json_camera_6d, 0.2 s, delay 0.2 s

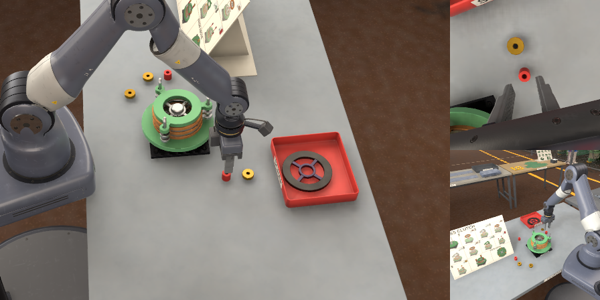R 5 28 1811, -4 64 76, 14 76 -63, 35. Base. Camera 2277, 5 -64 -77
{"arm": {"position": [0.005, 0.028, 1.811], "rotation": [0.989, -0.081, 0.124, 0.142, 0.761, -0.634], "gripper": 0.035}, "base": [0.000, 0.000, 0.000]}

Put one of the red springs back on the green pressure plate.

{"arm": {"position": [0.005, 0.048, 1.837], "rotation": [0.988, -0.087, 0.130, 0.150, 0.760, -0.633], "gripper": 0.035}, "base": [0.000, 0.000, 0.000]}
